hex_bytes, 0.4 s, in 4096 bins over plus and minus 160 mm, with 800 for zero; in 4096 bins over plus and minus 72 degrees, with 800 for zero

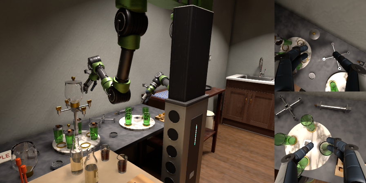R 60 435 1474, -44 87 24, 48 0 88, 34, tips 0 -26 146, 12 25 147, -12 25 146. L -346 314 1322, -41 91 5, 32 9 94, 66, tips 0 42 145, 12 -41 147, -12 -41 147. Base. Camera 608, 0 23 97, 100 -2 0

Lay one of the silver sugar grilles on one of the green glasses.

800800800800800800BA3800800800800800800800800800B544F76C47DE7FC54F797800800800800800800800800800800800800
